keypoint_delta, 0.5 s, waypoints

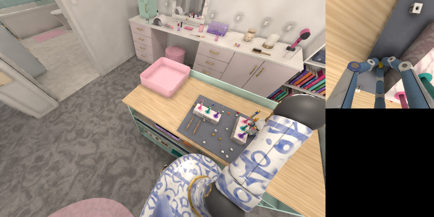R 600 690 274, 1 100 0, -82 1 57, 12, tips 0 -11 147, 12 7 147, -14 9 147. Base. Camera 715, 0 83 56, 100 0 0

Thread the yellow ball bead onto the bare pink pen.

R499477487489500506510500492t500504498i494497497m508495497 B500500500
